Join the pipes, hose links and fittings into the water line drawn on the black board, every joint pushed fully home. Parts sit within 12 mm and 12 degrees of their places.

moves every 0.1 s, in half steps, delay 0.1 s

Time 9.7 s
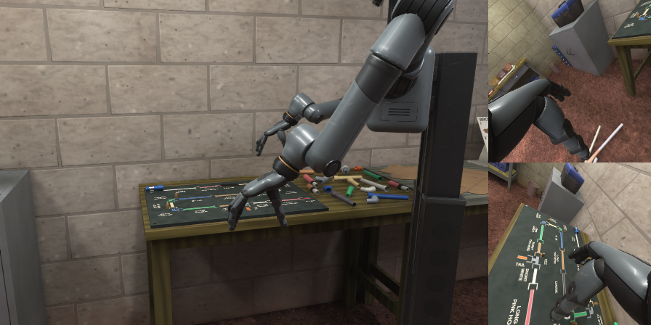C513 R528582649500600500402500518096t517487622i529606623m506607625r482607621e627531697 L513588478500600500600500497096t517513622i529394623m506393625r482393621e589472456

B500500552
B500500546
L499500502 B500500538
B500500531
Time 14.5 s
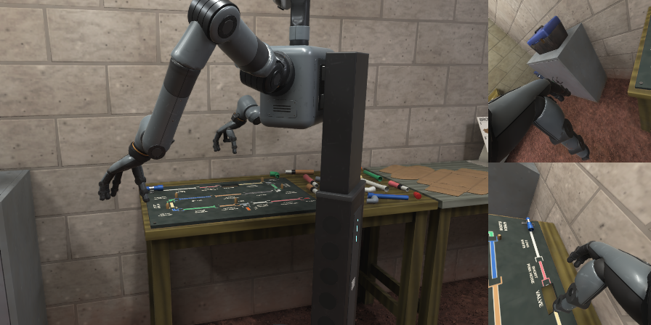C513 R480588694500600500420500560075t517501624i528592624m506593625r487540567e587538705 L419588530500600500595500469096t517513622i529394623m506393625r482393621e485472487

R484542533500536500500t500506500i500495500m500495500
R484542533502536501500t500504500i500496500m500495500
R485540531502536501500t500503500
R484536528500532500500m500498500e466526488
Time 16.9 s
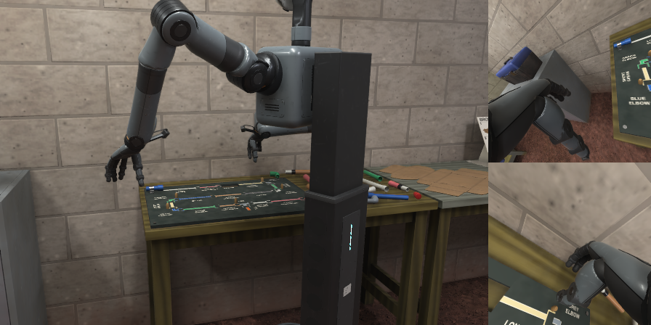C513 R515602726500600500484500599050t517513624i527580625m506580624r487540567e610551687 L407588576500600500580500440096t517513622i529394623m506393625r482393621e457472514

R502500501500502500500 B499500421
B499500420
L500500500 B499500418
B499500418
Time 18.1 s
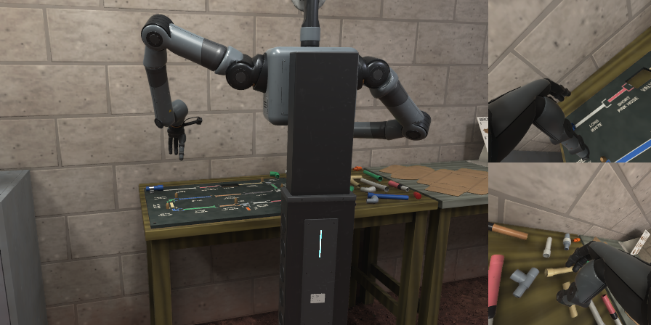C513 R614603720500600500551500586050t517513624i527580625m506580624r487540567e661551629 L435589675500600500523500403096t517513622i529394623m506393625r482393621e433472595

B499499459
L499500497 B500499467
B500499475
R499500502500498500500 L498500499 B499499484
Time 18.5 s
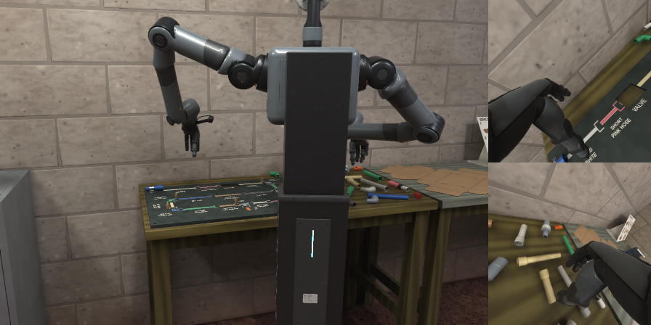C513 R630603711500600500562500578050t517513624i527580625m506580624r487540567e665551615 L447588689500600500510500401096t517513622i529394623m506393625r482393621e435472611

R497500503 L496500499 B499499492
hold
hold
hold
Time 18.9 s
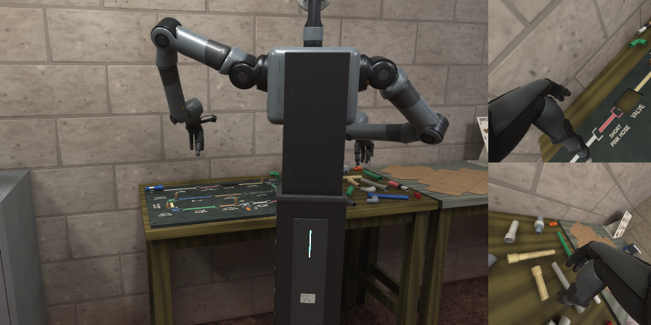C513 R634603709500600500564500577050t517513624i527580625m506580624r487540567e666551612 L450588693500600500507500400096t517513622i529394623m506393625r482393621e436472615

L502500501
hold
hold
R502500501500502500500 B500500500
R509508505500510500500
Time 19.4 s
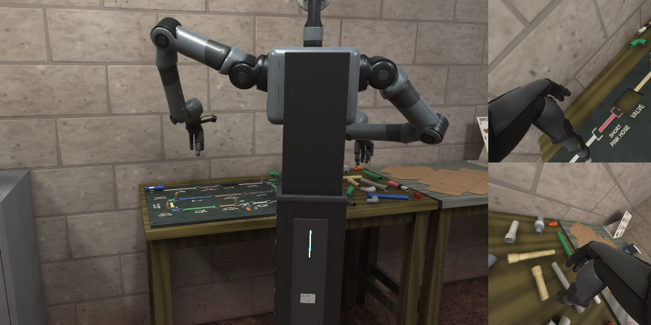C513 R634603709500600500564500577050t517513624i527580625m506580624r487540567e666551612 L450588693500600500507500400096t517513622i529394623m506393625r482393621e436472614

R520518509500520500500
R527524514500526500500
R528524516500530500500
R529526514500532500500
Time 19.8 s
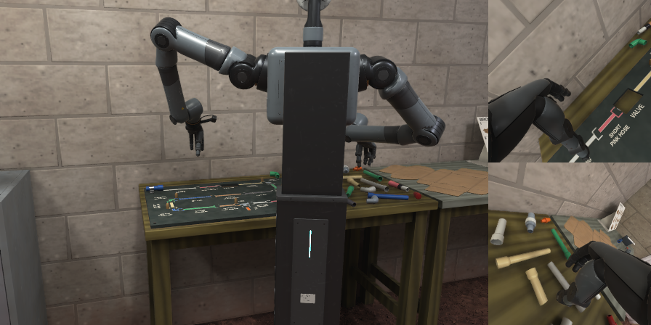C513 R638606711500600500574500568050t517513624i527580625m506580624r487540567e663554613 L450588692500600500507500400096t517513622i529394623m506393625r482393621e436472614

R529526514500532500500
R529524514501528498500
R525524513501524498500
R518526509500518500500
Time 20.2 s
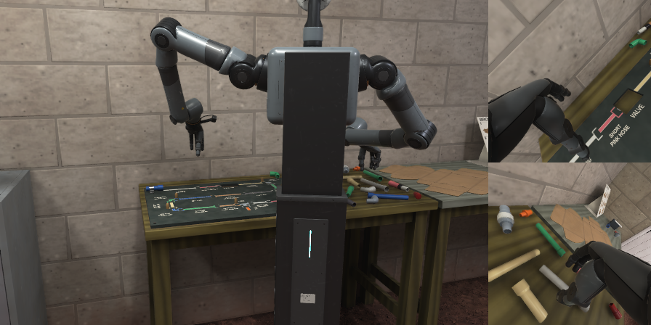C513 R644612714500600500587500549050t517513624i527580625m506580624r487540567e658557618 L450588693500600500507500400096t517513622i529394623m506393625r482393621e436472614

R511524506500512500500
R506518502
R502510501500502500500e501498504
R502504501500502500500
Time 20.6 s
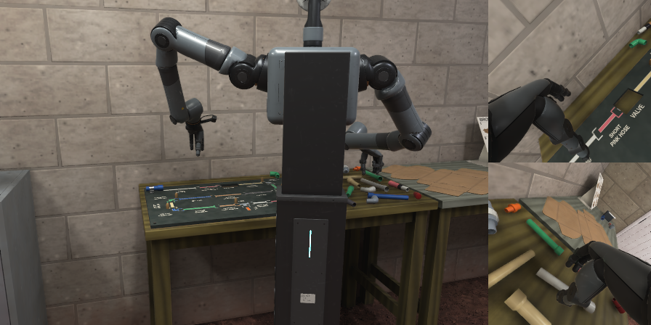C513 R647617716500600500592500540050t517513624i527580625m506580624r487540567e655559620 L450588693500600500507500400096t517513622i529394623m506393625r482393621e436472614

hold
hold
hold
R497516508500502500500t500506500i500495500m500495500
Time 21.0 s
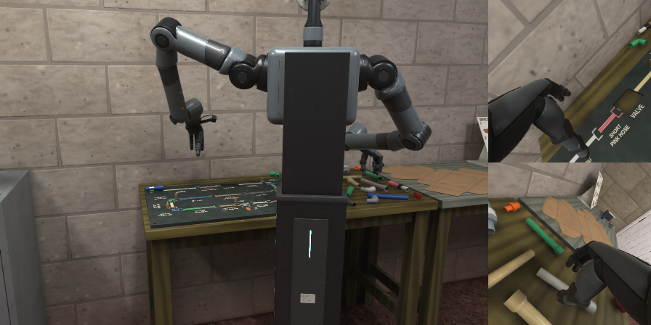C513 R647617716500600500592500539050t517513624i527580625m506580624r487540567e655559621 L450588693500600500507500400096t517513622i529394623m506393625r482393621e436472614

R497532516
R497540514501502498500t500506500i500495500m500495500
R499542510i500499500m500499500
R498536506t500511498i500494499m500495499r500500498
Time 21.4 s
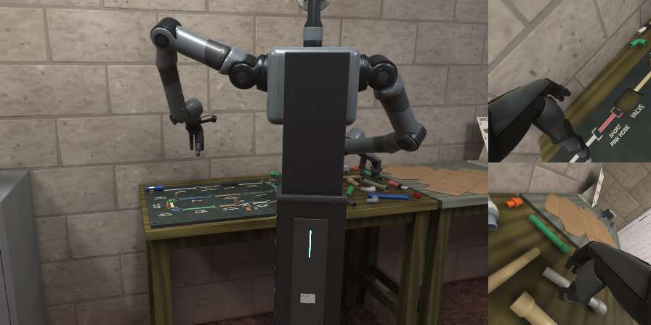C513 R646624718501600500593499538039t517519624i526575625m506575624r487540567e652560623 L450589693500600500507500400096t517513622i529394623m506393625r482393621e436472614

R498528499500500500500t500502500i500499500m500499500r500500499
R501516498t500509498i500495499m500495499r500500499
R500508500t500496501i500501501m500500501r500500501
R500504500
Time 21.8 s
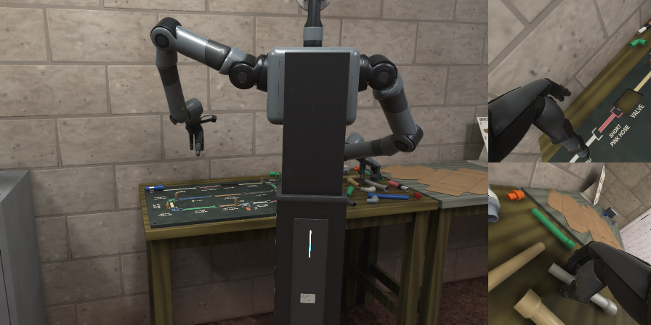C513 R646629719501600500593499538028t517526623i526571624m506571624r487540566e650561624 L450588692500600500507500400096t517513622i529394623m506393625r482393621e436472614

Rt500493501
Rt500493501i500501500m500501500
hold
Rt500494501
Rt500494500
Rt500501500i500496500m500497500
R498502499t500505500i499494500m500495500
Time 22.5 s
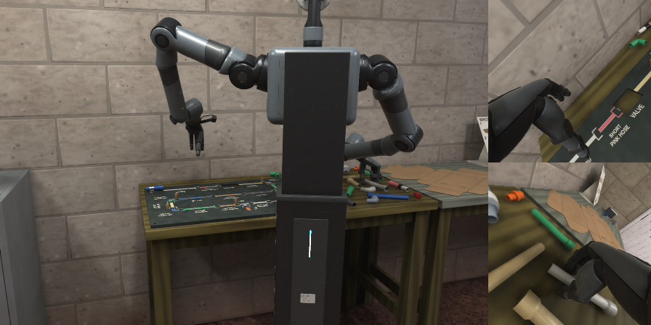C513 R646629719501600500593499538035t517521624i526573625m506573625r487540566e650561625 L450588692500600500507500400096t517513622i529394623m506393625r482393621e436472614

R498500499t500505500m500495500
Rt500505500i499494500m500495500
R500500500t500505500i499494500m500495500
Ri499494500m500495500
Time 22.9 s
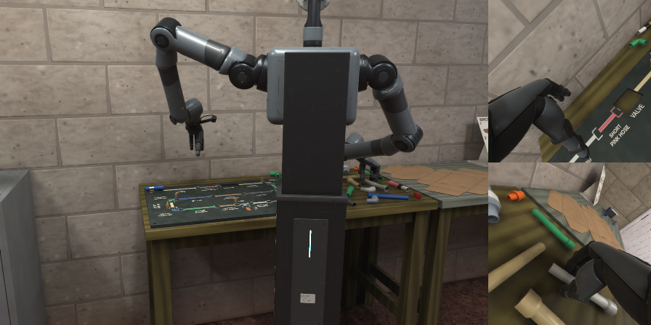C513 R646629719501600500593499538026t517525624i525566625m506567625r487540566e650561625 L450589692500600500507500400096t517513622i529394623m506393625r482393621e436472614

Rt500505500i499494500m500495500
Rt500505500m500495500
Rt500500499i500499500m500497500
Rt501513496i499492497m500495497r500500499
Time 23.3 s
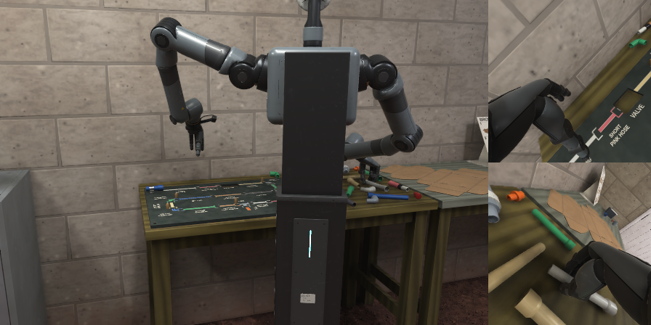C513 R646629719501600500593499538017t517528624i525561626m506562625r487540566e650561625 L450588692500600500507500400096t517513622i529394623m506393625r482393621e436472614

Rt502525491i499486494m500490494r500500497
Rt504534487i499483493m500486493
Rr500500497
Rt505532487r500500497
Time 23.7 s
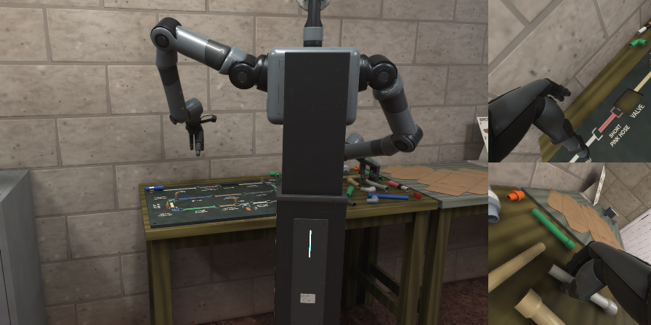C513 R646629719501600500593499538013t516530623i525559624m506560624r487540564e650561625 L450588693500600500507500400096t517513622i529394623m506393625r482393621e436472614

Rr500500497
R500496500r500500497
R498476499
R494454500i499483493m500486493r500501497e515490499
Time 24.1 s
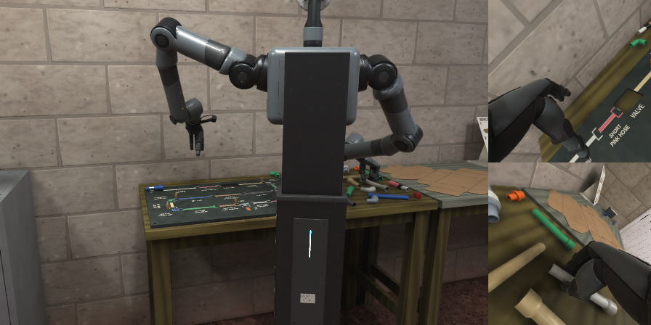C513 R646629719501600500593499538013t516531623i525560625m506561624r487540560e650561625 L450588693500600500507500400096t517513622i529394623m506393625r482393621e436472614

R481438500500498500500
R467432503500494500500
R455448518500492500500r500501499
R453468530500492500500
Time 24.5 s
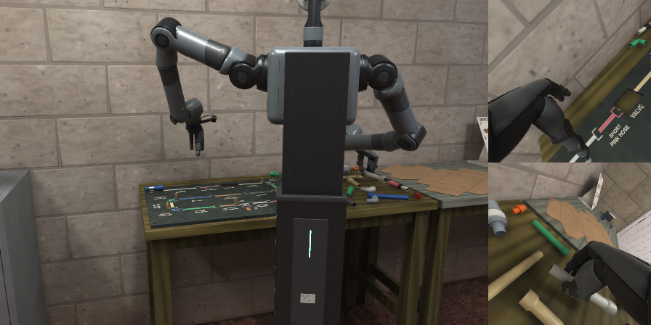C513 R642617719501600500592499540013t516531623i525560625m506561624r487541558e652560624 L450588693500600500507500400096t517513622i529394623m506393625r482393621e436472614

R469486523
R488496509
hold
hold
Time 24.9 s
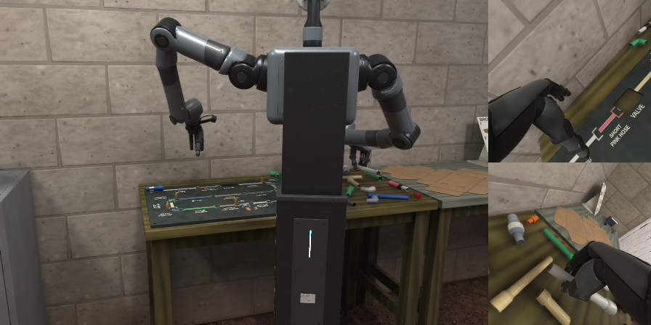C513 R635612724501600500590499543013t516531623i525560625m506561624r487542557e649560629 L450589693500600500507500400096t517513622i529394623m506393625r482393621e436472614

hold
hold
B500500502
B500500507
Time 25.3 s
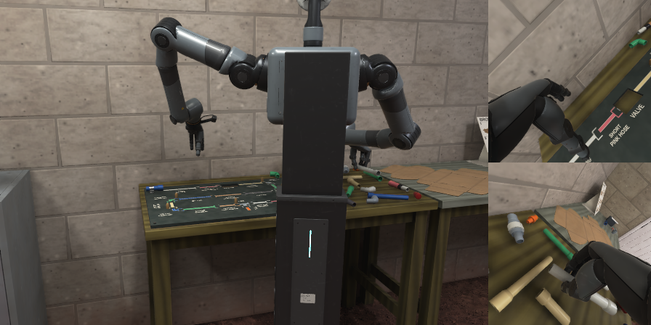C513 R635612723500600500590499543013t516531623i525560625m506561624r487542557e649560629 L450588692500600500507500400096t517513622i529394623m506393625r482393621e436472614

B500500515
B500500523
R498500499500498500500 B500500531
L496500499 B500500538
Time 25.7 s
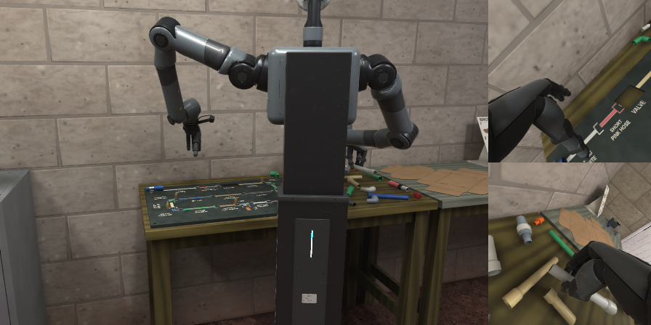C513 R630612726500600500589499546013t516531623i525560625m506561624r487542557e648560632 L446588688500600500511500401096t517513622i529394623m506393625r482393621e435472610

R497498501 B500500544
B500500549
R498500499 L501500498 B500500555
Rt506531487r500501499 B500500561
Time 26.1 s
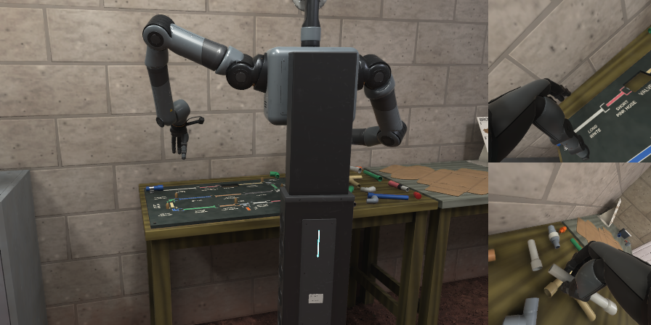C513 R611612735500600501581500558013t516531623i525560625m506561624r487542557e641560644 L433588673500600500524500403096t517513622i529394623m506393625r482393621e433472594

B500500566
B500500570
B501500574
B501500577
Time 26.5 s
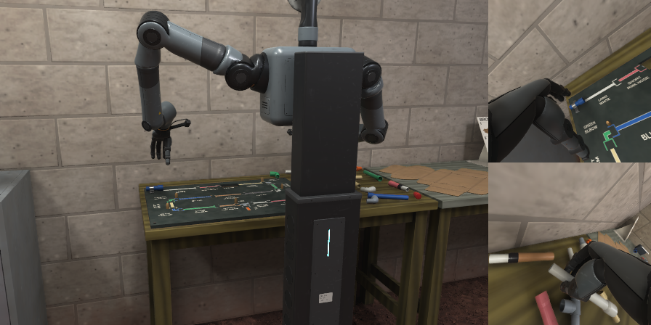C513 R580612743500600501568500573013t517531623i525560625m506560624r486543556e628560660 L419588647500600500543500410096t517513622i529394623m506393625r482393621e434472569

L501500498 B500500580
R498498499 B500500582
B500500583
B500500584
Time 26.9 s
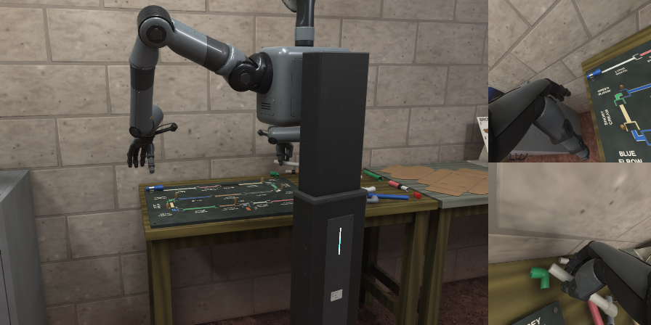C513 R542612744500600500549500587013t517531623i525560625m506560624r486543556e609560675 L409589613500600500563500422096t517513622i529394623m506393625r482393621e442472541

B500500583
B500500583
B500500581
R502500501 B501500578
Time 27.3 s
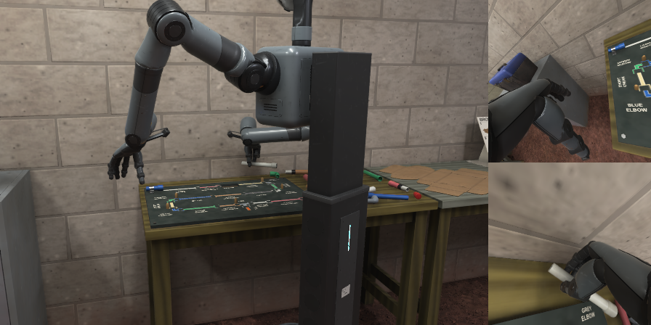C513 R503612736500600501525499597013t517531623i525560625m506560624r486543556e585560685 L407589575500600500580500441096t517513622i529394623m506393625r482393621e458472514

B501500574
B500500571
B500500567
B500500562
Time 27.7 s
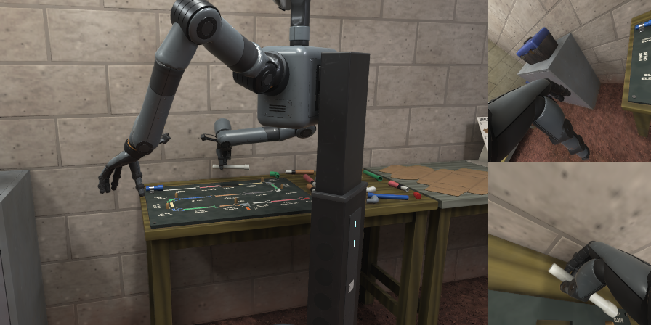C513 R471612720500600501503499600013t517531623i525560625m506560624r486543556e561560689 L414589541500600500592500461096t517513622i529394623m506393625r482393621e477472493

L500498500 B500500556
R502500501 B500500549
L499500502 B500500543
R501500503 B500500537
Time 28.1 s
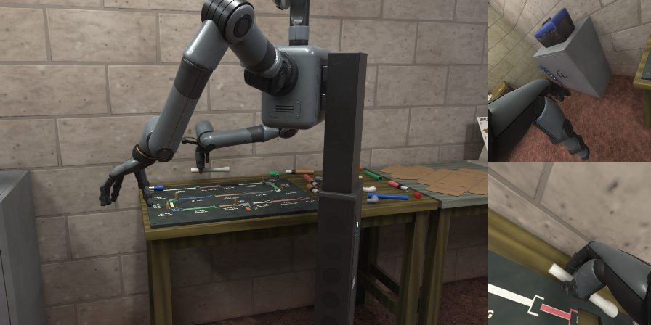C513 R449612703500600501485499599013t517531623i525560625m506560624r486543556e544560689 L425588516500600500597500477096t517513622i529394623m506393625r482393621e495472481

B500500530
B501500523
L499500502 B501500516
R501502503 L499500504 B500500508
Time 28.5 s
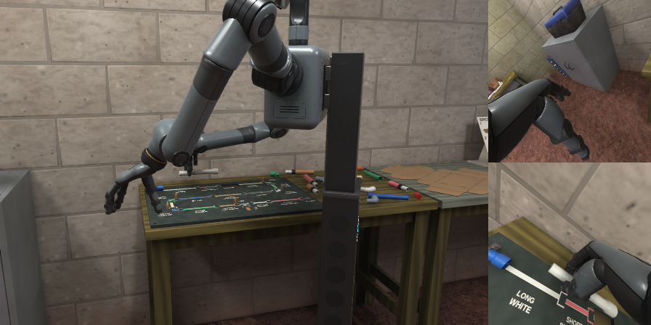C513 R438612692500600501475499597013t517531623i525560625m506560624r486543556e534560687 L432588504500600500599500487096t517513622i529394623m506393625r482393621e505472475

hold
hold
hold
hold
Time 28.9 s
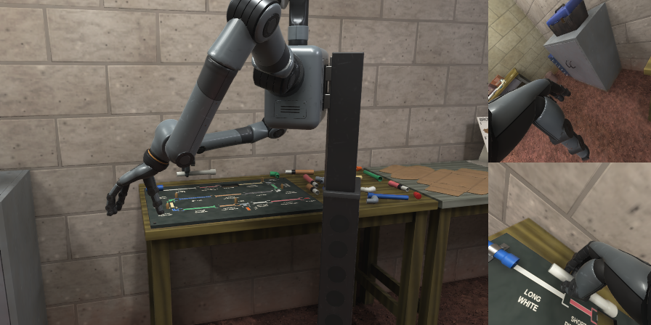C513 R437612691500600501474499597013t517531623i525560625m506560624r486543556e533560687 L433589503500600500599500488096t517513622i529394623m506393625r482393621e507472475

hold
R467506497500496500500
R439514493500494500500
R444524495500496500500
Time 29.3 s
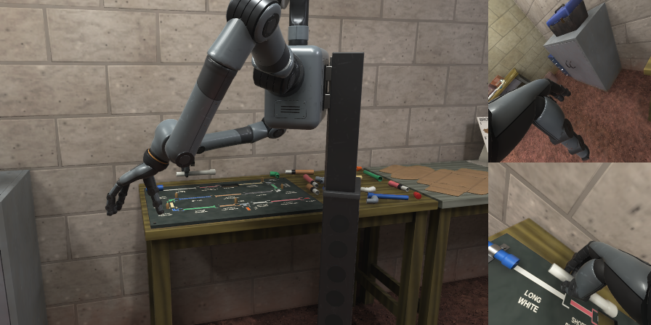C513 R435613691500600500473500596013t517531623i525560625m506560624r486543556e531559686 L433588503500600500599500488096t517513622i529394623m506393625r482393621e507472475

R468530499500498500500
R487522502500498500500
R495510502
hold
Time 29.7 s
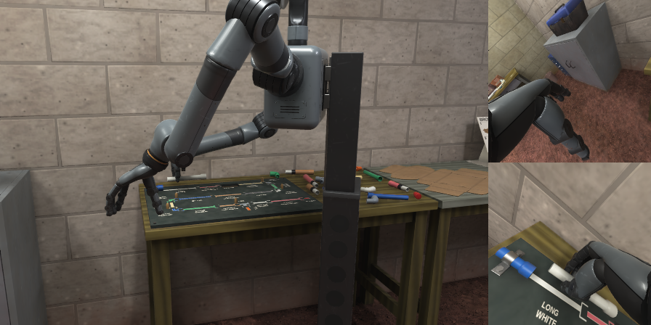C513 R426618690501600500471500596013t517531623i525560625m506560624r486543556e523559682 L433589503500600500599500488096t517513622i529394623m506393625r482393621e507472475

hold
R498502499
hold
hold
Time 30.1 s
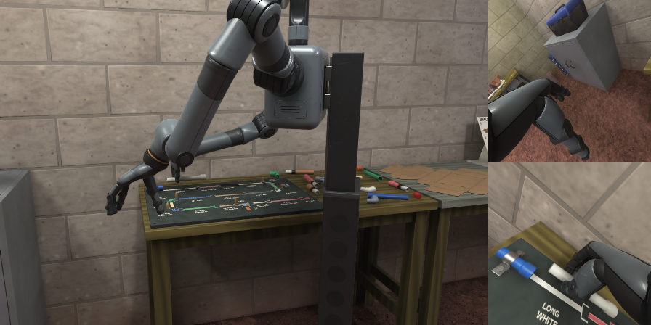C513 R426619690500600500471500596013t517531623i525560625m506560624r486543556e522559682 L433589503500600500599500488096t517513622i529394623m506393625r482393621e507472475

R502498501
R501502498
R496516482499500502500t504531487m500487494
R489528466499500504500
